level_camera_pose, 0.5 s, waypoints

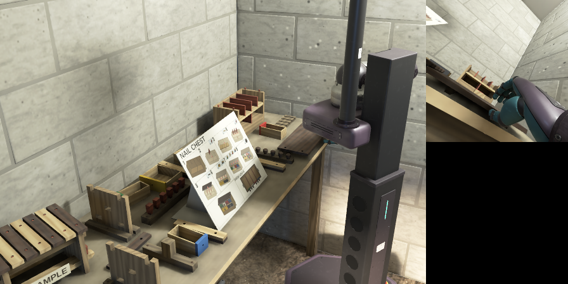R 484 891 1897, -77 45 45, -38 -90 23, 24, tips 15 27 125, 21 66 125, 4 66 125, -12 67 121, -28 69 109. Base. Camera 930, -1 43 90, 100 3 0
R621723724423545545462410523024t500500500i500500500m500500500r500500500l500500500 B500500500

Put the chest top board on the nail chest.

R613726728423545546461411523024l500499500
